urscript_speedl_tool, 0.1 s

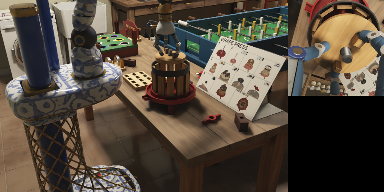R 84 446 1343, 1 100 2, 90 -2 43, 70, tips 0 -21 147, 48 24 148, -49 24 148. Base. Camera 707, -2 45 89, 100 4 0

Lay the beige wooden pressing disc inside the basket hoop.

speedl(in_tool([0.000, -0.003, 0.146, 0.00, 0.00, 0.00]), a=5)
rq_move(155)
set_thumb([0.000, 0.000, 0.000])
set_index([0.000, 0.000, 0.000])
set_middle([0.000, 0.000, 0.000])
set_base([0.000, 0.000, 0.00])
